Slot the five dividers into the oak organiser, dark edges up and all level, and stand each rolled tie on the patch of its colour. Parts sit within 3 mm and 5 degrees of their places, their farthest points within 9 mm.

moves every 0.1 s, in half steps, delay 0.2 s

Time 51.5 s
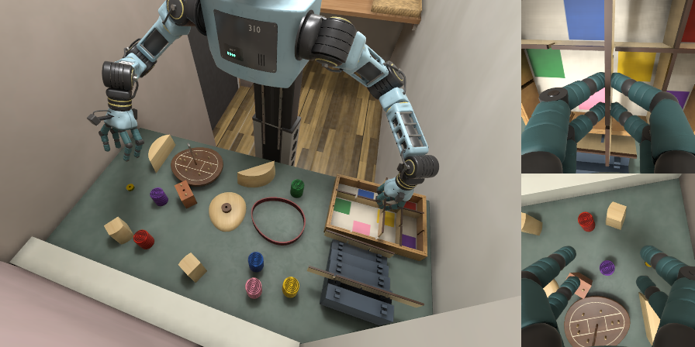C555 R386645380476587456412500548063t519460631i519540631m481540631r481460631e383627472 L601701361492600502594508468000t519508630i519493631m481493631r481508631e593627433

L500526502
L500524502
L500516502
hold
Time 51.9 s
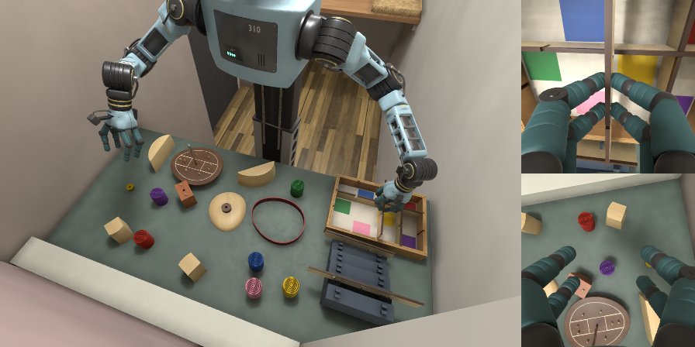C555 R387645380476587456412500548063t519460631i519540631m481540631r481460631e383627472 L602705361491600502594509468000t519508630i519493631m481493631r481508631e593628432

hold
hold
hold
L500510502
L500518502
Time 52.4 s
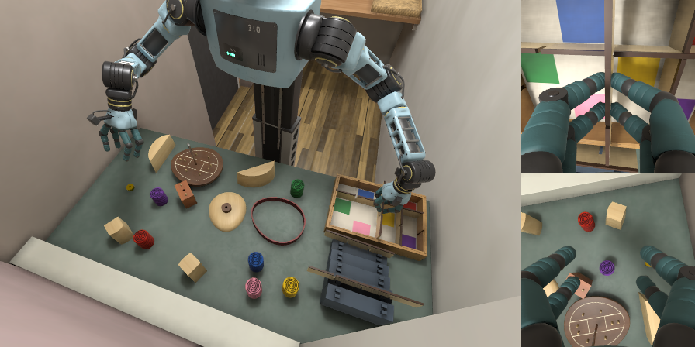C555 R386645380476587456412500548063t519460631i519540631m481540631r481460631e383627472 L602707361491600502594509468000t519508630i519493631m481493631r481508631e592629432

L500526502
L500530502
L500534502
L500538502t500477486i500537468r500462469
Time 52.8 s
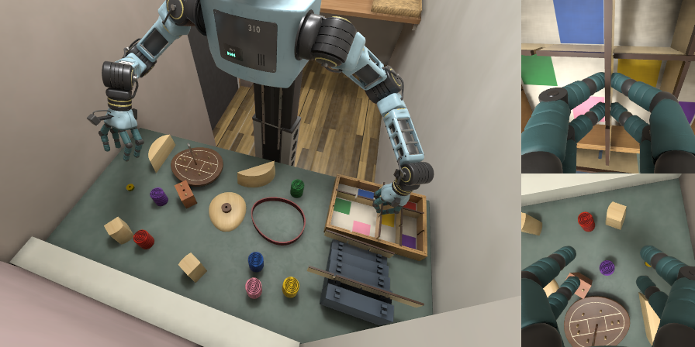C555 R386645380476587456412500548063t519460631i519540631m481540631r481460631e383627472 L602710361491600503594509468000t519508630i519493631m481493631r481508631e592630431

L500536502
L500532502
L500522504
hold
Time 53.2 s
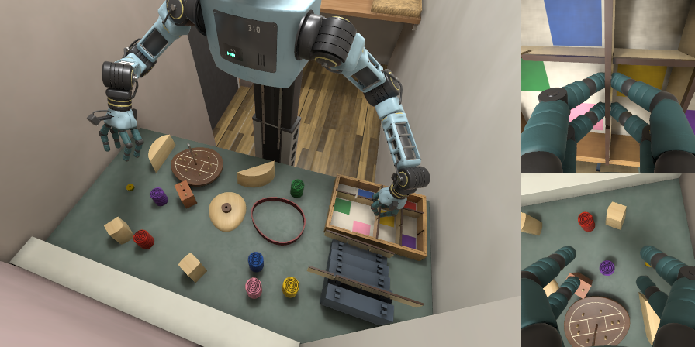C555 R386645380476587456412500548063t519460631i519540631m481540631r481460631e383627472 L602715361491600503594509468000t519508630i519493630m481493631r481508631e591631429

L500506502
hold
hold
hold
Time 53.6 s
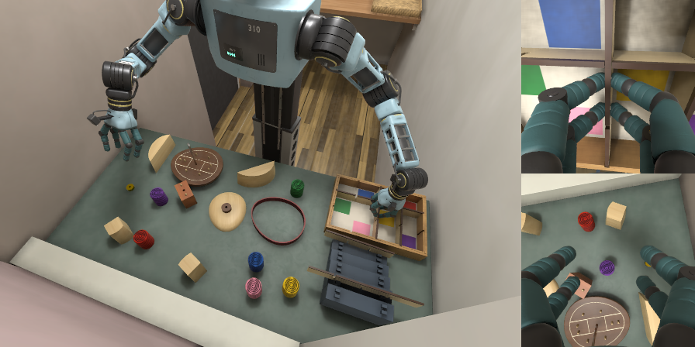C555 R386645380476587456412500548063t519460631i519540631m481540631r481460631e383627472 L602717362491600502594509468000t519509630i519493631m481493631r481509631e591632429

Lt500488494i500522487m500522487r500478487
Lt500501500i500501500m500501500r500501500
Lt500502500i500498500m500498500r500502500
Lt500504500i500496500m500496500r500504500
Li500496500m500496500r500503500
hold
Li500496500m500496500r500503500
Lt500502501
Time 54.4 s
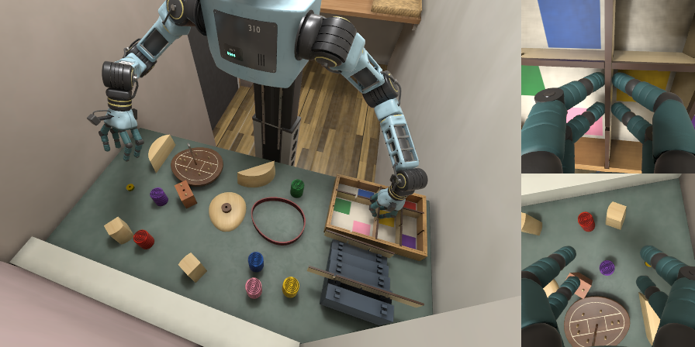C555 R387645380476587456412500548063t519460631i519540631m481540631r481460631e383627472 L602717361491600502594509468007t519512630i519489631m481489631r481512631e590632429

hold
hold
L500492502i500499500m500499500
L500478502t500501500
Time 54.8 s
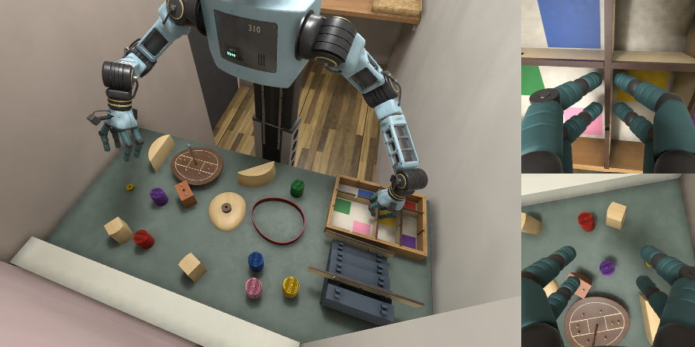C555 R386645380476587456412500548063t519460631i519540631m481540631r481460631e383627472 L602717361491600502594509468013t519514631i519486631m481486631r481515631e590632429

L500452502
L500420500
L496394494498506500500
L488374482496514500500
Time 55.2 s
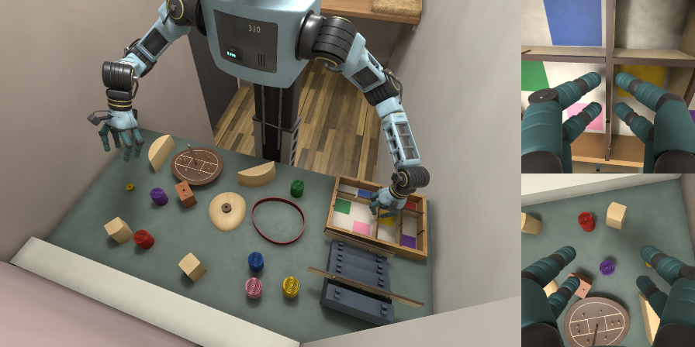C555 R387645380476587456412500548063t519460631i519540631m481540631r481460631e383627472 L602711361492600502594509468014t519515631i519485631m481485631r481515631e592630431

L479372460494530500500e526468492
L465380433492546500500
L452400405490564500500
L438424381488578498500
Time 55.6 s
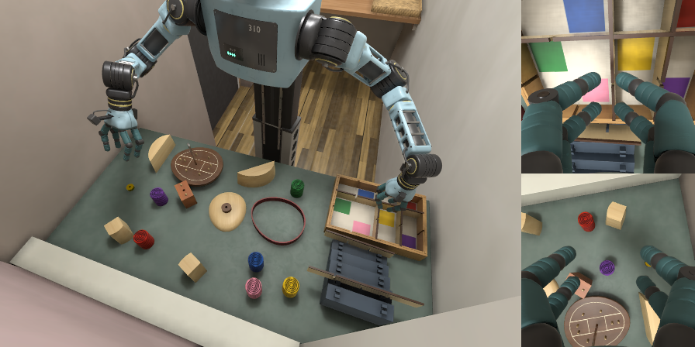C555 R386645380476587456412500548063t519460631i519540631m481540631r481460631e383627472 L599692356492600500590507456014t519515631i519485631m481485631r481515631e596624431

L430450365486588496500
L425468355484594496500
L423480351484598494500
L421486349484600494500
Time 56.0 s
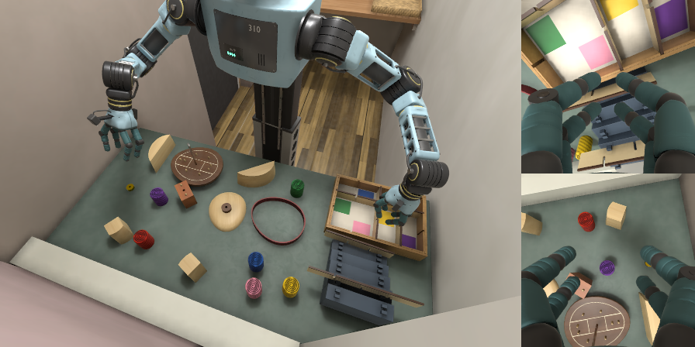C555 R387645380476587456412500548063t519460631i519540631m481540631r481460631e383627472 L589683336493600497562502421014t519515631i519485631m481485631r481515631e600620413

L425488351482600492500e477456352
L431488355482596490500e456472363
L438494363482590490500e436500381
L444502373484582490500e418522395
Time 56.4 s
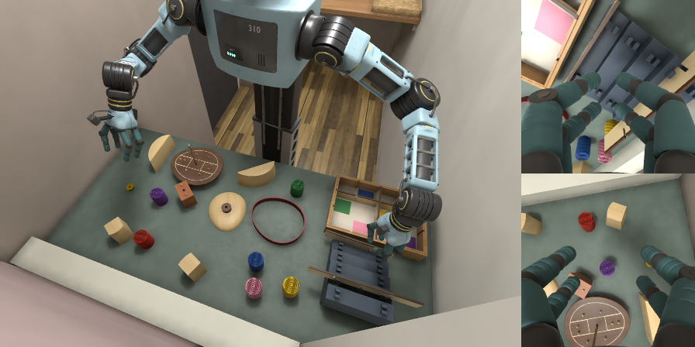C555 R387645380476587456412500548063t519460631i519540631m481540631r481460631e383627473 L576682312494600493512494401014t519515631i519485631m481485631r481515631e597614390

L450518397488568490500
L461538429490548492500
L475554460
L486560484
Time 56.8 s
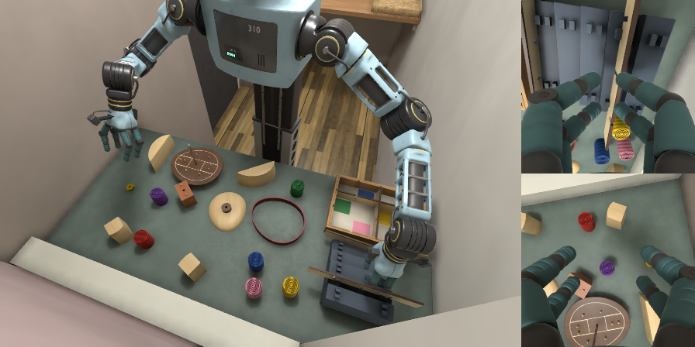C555 R387645380476587456412500548063t519460631i519540631m481540631r481460631e383627473 L569684295496599490473489404014t519515631i519485631m481485631r481515631e585618375

L492556496496506500500
L496548502498502500500
L498536502
hold
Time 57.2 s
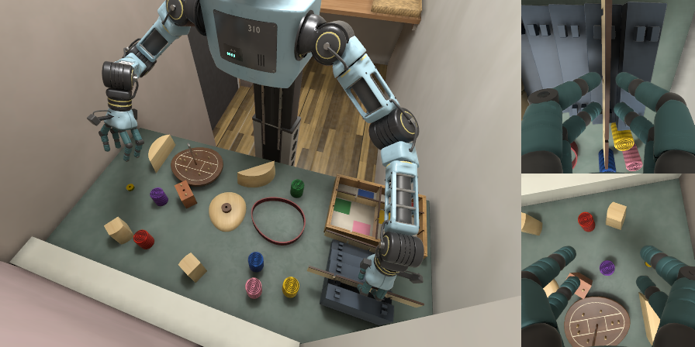C555 R387645380476587456412500548063t519460631i519540631m481540631r481460631e383627473 L567693292496599488468487406014t519515631i519485631m481485631r481515631e580621373

L498510504
L498502504
hold
hold
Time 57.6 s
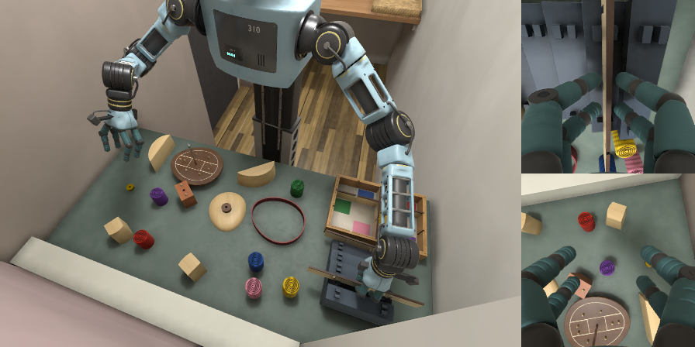C555 R386645380476587456412500548063t519460631i519540631m481540631r481460631e383627473 L567696292496599488468487406014t519515631i519485631m481485631r481515631e579622373

Lt500495500i500505500m500505500r500495500
hold
Lt500495500m500505500r500495500
Lt500495500i500505500m500505500r500495500
Lt500495500i500505500m500505500r500495500
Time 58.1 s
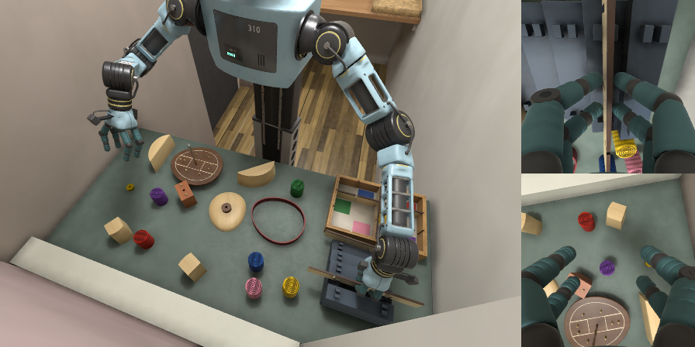C555 R387645380476587456412500548063t519460631i519540631m481540631r481460631e383627473 L567696292496599488468487406006t519511631i519489631m481489631r481511631e579622373

Lt500499500i500501500m500502500r500499500
Lt500490494i500516491m500517491r500484491
Lt500480488i500530480m500531479r500470480
Lt500474483i500538470m500539469r500462470
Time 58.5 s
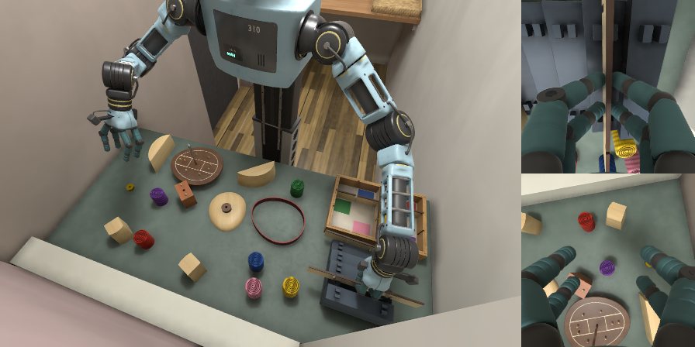C555 R387645380476587456412500548063t519460631i519540631m481540631r481460631e383627473 L567696292496599488468487406001t519508631i519491631m481491632r481508631e579622373

Li500537471
hold
Lr500464471
L500496502
L500486502
L500472502
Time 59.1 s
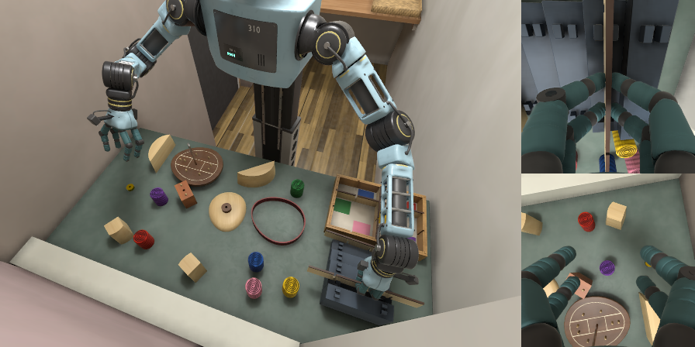C555 R387645380476587456412500548063t519460631i519540631m481540631r481460631e383627473 L567696292496599488468487406000t519507630i519492630m481492631r481507630e579622373

L502454508
L508440520
L527444552
L546456589502500500500e591446566
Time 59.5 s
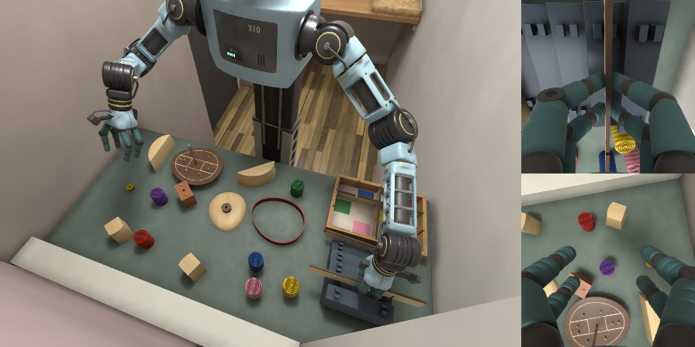C555 R386645380476587456412500548063t519460631i519540631m481540631r481460631e383627473 L567690293496599488468487406000t519507630i519492630m481492631r481507630e582620374

L558478617504500500500e597440586
L562494633504502500500e582460601
L564506639506502500500e564484615
L567512643
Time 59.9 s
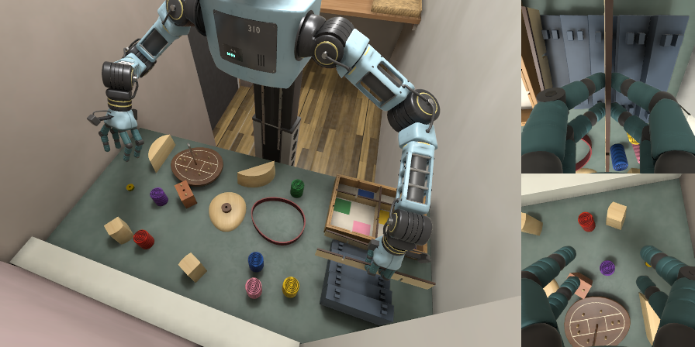C555 R387645380476587456412500548063t519460631i519540631m481540631r481460631e383627473 L575686308496599488468487406000t519507630i519492630m481492631r481507630e597612386

L573514643
L577514643504500498500e517520644
L578518639e493540644
L574526631504498496500e478546636
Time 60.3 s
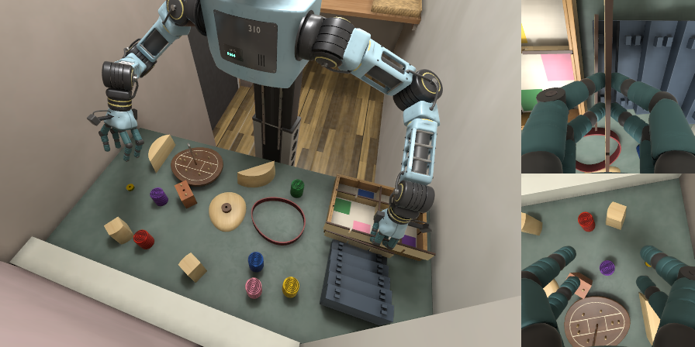C555 R386645380476587456412500548063t519460631i519540631m481540631r481460631e383627473 L585688329495599490467489406000t519507630i519492630m481492631r481507630e603614408

L564540617e464552615
L552554599504500498500e462544589
L535556571504500498500e469534555
L521550544
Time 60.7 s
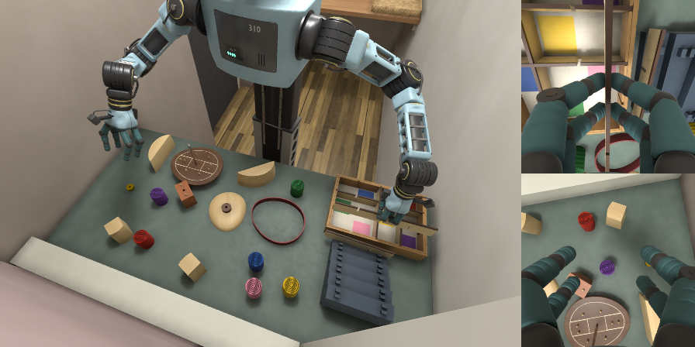C555 R387645380476587456412500548063t519460631i519540631m481540631r481460631e383627472 L596694348496600491468490406000t519507630i519492630m481492631r481507630e599621427

L510534522
hold
hold
L500502504
